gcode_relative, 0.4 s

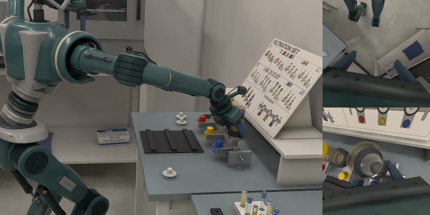R 396 -652 870, 60 -12 -79, -20 -98 0, 58. L 308 185 1120, 0 0 -100, 0 100 0, 110. Base. Camera -724 -1324 1391, 69 64 -33, 69 -72 5

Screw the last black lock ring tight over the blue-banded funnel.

T1 G91 G1 X0.4 Y0.2 Z-0.1 A0.0 B0.0 C-16.3 S52.9
